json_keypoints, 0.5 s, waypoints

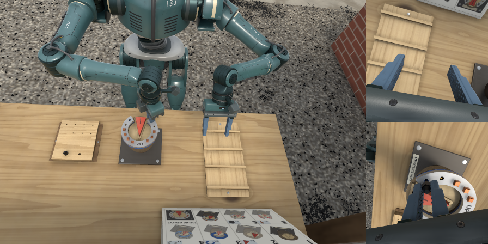R 440 2 174, 0 0 -100, 87 49 0, 14. L 504 236 189, 52 0 -86, 1 -100 1, 70. Base. Camera 896 26 913, -51 11 -85, 3 99 11
{"right": {"points": [439.6, 1.9, 293.8, 425.4, -6.8, 173.7, 454.6, 9.8, 173.8]}, "left": {"points": [442.2, 236.1, 291.5, 504.7, 190.7, 189.2, 504.1, 281.0, 188.6]}, "base": [0.0, 0.0, 0.000]}

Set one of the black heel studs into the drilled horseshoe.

{"right": {"points": [439.5, 1.1, 285.3, 431.2, -4.1, 165.3, 448.7, 5.6, 165.3]}, "left": {"points": [442.2, 236.2, 291.2, 504.7, 190.7, 188.8, 504.0, 281.1, 188.2]}, "base": [0.1, 0.0, 0.000]}
